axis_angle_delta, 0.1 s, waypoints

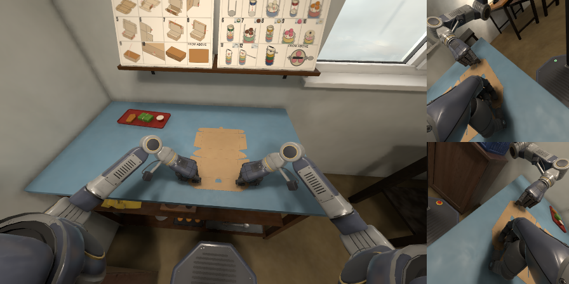R 391 -117 -4, -1 5 -100, -14 99 5, 10, tips 18 29 106, 18 64 107, 6 43 74, -10 40 66, -21 39 59. L 391 128 -4, -1 -5 -100, 14 99 -5, 9, tips 17 -29 106, 18 -64 107, 6 -43 74, -10 -40 66, -21 -39 60. Base. Head 4 48. Camera 110 6 574, 67 5 -74, 7 -100 0

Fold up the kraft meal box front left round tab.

right position: 0.0 0.2 -0.2; rotation: -0.97 -0.24 0.00 2.5; gripper: 0.9; thumb: 0.0 0.1 0.0; index: 0.0 0.1 0.0; middle: 0.0 0.0 -0.1; ring: 0.0 0.0 0.0; little: 0.0 0.0 0.1
left position: 0.0 -0.2 -0.2; rotation: 0.96 -0.14 -0.24 2.1; gripper: 1.0; thumb: 0.0 0.1 0.0; index: 0.0 0.0 0.0; middle: 0.0 0.0 -0.1; ring: 0.0 0.0 0.0; little: 0.0 0.0 0.0
base: 0.1 0.0 0.0
head: -0.4 0.0
